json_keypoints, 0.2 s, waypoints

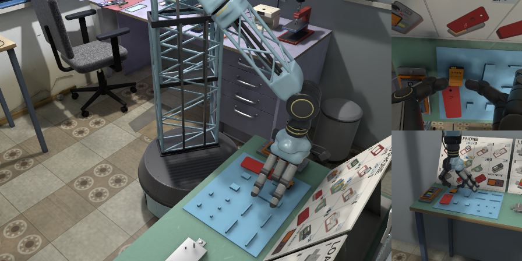R 760 100 38, -1 -1 -100, 58 -82 1, 33, tips 0 -29 158, 30 125 157, 0 27 160, -30 125 157. Camera 1421 -356 798, -77 20 -61, 26 97 0
{"arm": {"points": [761.4, 101.5, 158.4, 744.9, 121.4, 38.3, 775.5, 78.1, 38.6], "thumb": [0.0, -29.4, 157.6], "index": [30.3, 124.8, 156.8], "middle": [0.0, 27.0, 159.8], "ring": [-30.3, 125.0, 156.7]}}

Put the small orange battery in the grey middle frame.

{"arm": {"points": [760.9, 102.0, 158.5, 745.0, 122.3, 38.3, 776.1, 78.4, 38.8], "thumb": [0.0, -30.2, 157.7], "index": [30.3, 124.7, 156.9], "middle": [0.0, 27.1, 159.7], "ring": [-30.3, 125.2, 156.2]}}
